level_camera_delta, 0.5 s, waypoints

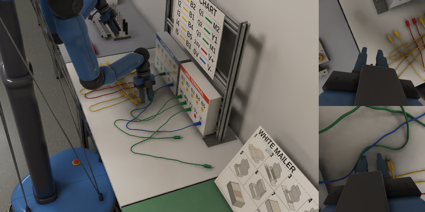R -6 1145 1400, 14 96 -25, -88 0 -48, 26. L -180 1005 1807, 49 87 -8, -15 0 -99, 26. Base. Camera 1182, 3 65 76, 100 -5 0

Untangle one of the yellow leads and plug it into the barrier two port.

R468463527485500492501 L500500500 B500500500
